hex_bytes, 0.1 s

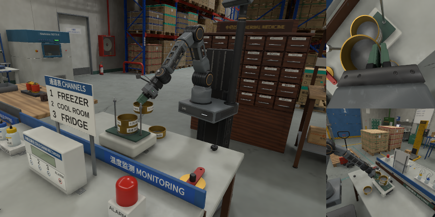R -116 314 1085, -65 73 -23, -33 0 94, 7. Base. Camera 546, 1 31 95, 100 -3 0

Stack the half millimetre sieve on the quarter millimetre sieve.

89A7F68BE7D27FB835FFF800800800
